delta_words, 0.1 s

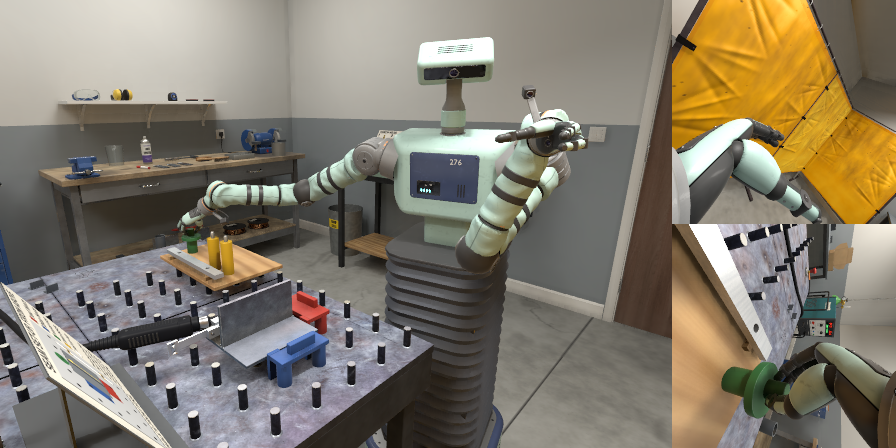R -516 424 1381, -28 78 57, -90 1 -44, 17, tips 13 24 104, 18 53 105, 4 55 106. L 279 47 592, -86 8 -50, -50 5 87, 81, tips 13 10 103, 18 -89 104, 3 -89 105. Base. Camera 1313, 0 28 96, 100 1 0

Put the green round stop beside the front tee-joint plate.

R up 4 close 15t501512496i499492497m500495498 L right 0t500500500 B500500500
